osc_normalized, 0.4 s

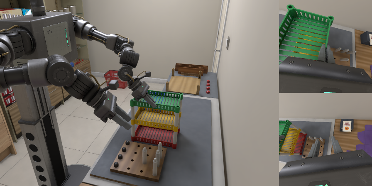R 608 -397 364, 68 18 -71, 26 -97 0, 38. L 651 -76 260, 70 -5 -71, -7 -100 0, 4. Base. Camera 788 -986 781, -20 87 -45, 98 22 -1

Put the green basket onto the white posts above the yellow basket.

[0.014, 0.094, -0.138, 0.002, -0.002, 0.035, 0.31, 0.004, 0.003, 0.037, -0.004, -0.007, 0.002, 0.57, 0.000, 0.000, 0.000]
